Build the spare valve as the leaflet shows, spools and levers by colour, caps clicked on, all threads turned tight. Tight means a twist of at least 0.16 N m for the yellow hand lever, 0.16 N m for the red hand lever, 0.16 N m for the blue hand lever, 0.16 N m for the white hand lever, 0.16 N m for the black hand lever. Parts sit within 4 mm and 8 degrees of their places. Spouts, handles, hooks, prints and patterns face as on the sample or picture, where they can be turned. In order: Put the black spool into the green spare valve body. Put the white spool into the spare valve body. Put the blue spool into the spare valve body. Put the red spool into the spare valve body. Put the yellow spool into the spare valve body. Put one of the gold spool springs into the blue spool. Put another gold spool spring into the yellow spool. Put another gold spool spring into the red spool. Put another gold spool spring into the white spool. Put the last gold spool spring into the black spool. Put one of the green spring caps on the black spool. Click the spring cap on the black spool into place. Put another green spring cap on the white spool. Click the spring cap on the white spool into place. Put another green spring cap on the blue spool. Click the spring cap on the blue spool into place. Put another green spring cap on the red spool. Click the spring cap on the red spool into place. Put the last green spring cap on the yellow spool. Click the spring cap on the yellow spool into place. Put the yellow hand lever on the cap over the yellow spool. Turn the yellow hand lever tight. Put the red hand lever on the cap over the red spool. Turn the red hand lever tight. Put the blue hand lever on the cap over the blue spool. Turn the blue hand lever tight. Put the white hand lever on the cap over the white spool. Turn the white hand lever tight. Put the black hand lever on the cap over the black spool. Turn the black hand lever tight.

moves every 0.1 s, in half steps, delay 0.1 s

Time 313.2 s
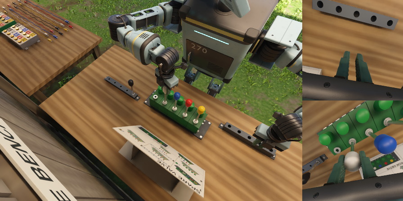C558 R512670368500600500550500413030e458619423 L613686303500600500580500441014e684630330

R498502500504614500500
R498502500504606500500
R498502500504568500500e504488498
hold
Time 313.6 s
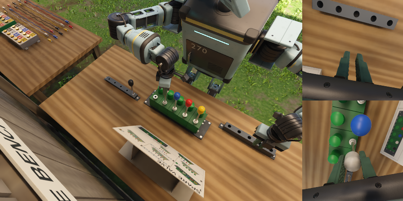C558 R512670368500600499463499407030e458616424 L613686303500600500580500441014e684630330

hold
hold
R498502500502454500512
R498502500502408500500
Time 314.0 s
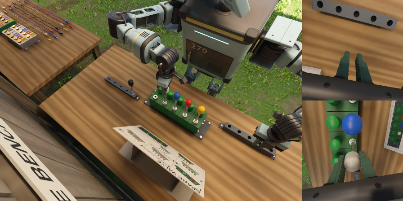C558 R512670368500600499460499409030e458615424 L613686303500600500580500441014e684630330

R498502498500390500500
R500500500500390500500e500506498
R502500500498390500500
R502498500498392500500
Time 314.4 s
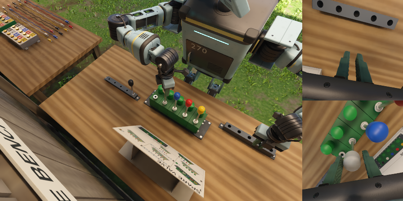C558 R512670368500600500533500406042e458618423 L613686303500600500580500441014e684630330

R500500500498390500500
R500502500500390500500e500506498
R500502500500392500500
R500498500498392500500
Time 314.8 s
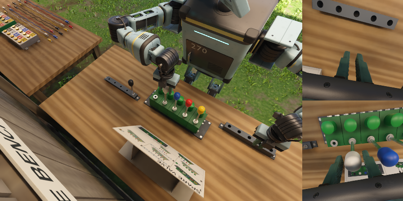C558 R512670368500600500595500469042e458620423 L613686303500600500580500441014e684630330

R500500500498392498500e498506502
R498500500498390500500
R500500500498390500500
R500502500498390500500
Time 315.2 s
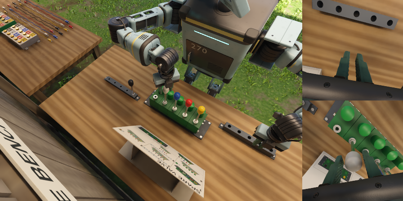C558 R512670368500600500592500539042e458621423 L613686303500600500580500441014e684630330

R500500500498392500500e500504500
R500500500498390500500
R500500500498390500500
R500502500498390500500
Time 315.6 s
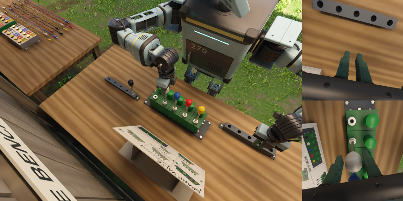C558 R512670368500600500523500597042e458624423 L613686303500600500580500441014e684630330

R500500500498392500500e500502500
R500500500498406500460
R500500500500482500460
R500500500502562500467
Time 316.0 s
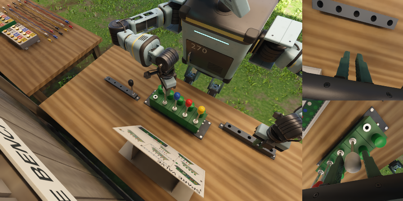C558 R512670368500600500457500590034e458624423 L613686303500600500580500441014e684630330

R500500500502600500500e500490500
R500500500502608500500
R500500500504608500500
R500500500504608500500
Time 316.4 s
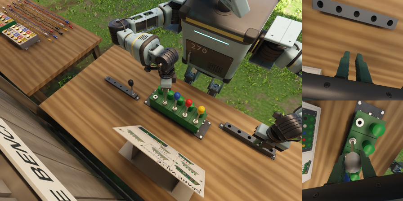C558 R512670368500600499526501597030e458623423 L613686303500600500580500441014e684630330

R500500498504610500500e502490498
R500500498504608498500
R500500498504608498500
R500500498504608498500e500490500
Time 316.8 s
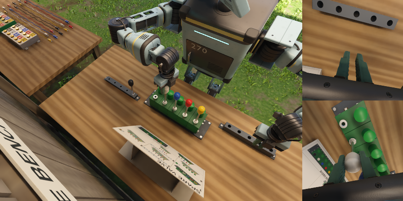C558 R512670368499600499583501556030e458622423 L613686303500600500580500441014e684630330

R498500496502608498500
R498500496502608498500
R498500496502608498500
R496500496500608500500e500490504
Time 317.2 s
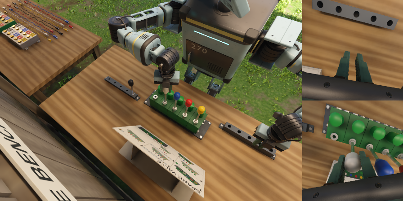C558 R512670368500600501595500469030e458620423 L613686303500600500580500441014e684630330

R496500496500608500500
R496500496502608500500
R496500496502608500500e500488502
R494500498502608502500
